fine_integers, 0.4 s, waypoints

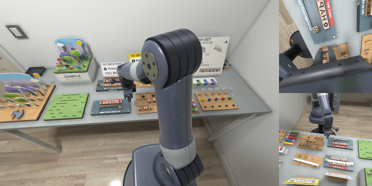R 441 182 100, 0 -1 -100, 100 2 0, 19. Base. Camera 16 149 685, 62 -5 -78, -7 -100 0
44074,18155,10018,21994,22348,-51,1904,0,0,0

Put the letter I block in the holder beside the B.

42154,26737,8654,22179,22244,36,5,0,-1,0
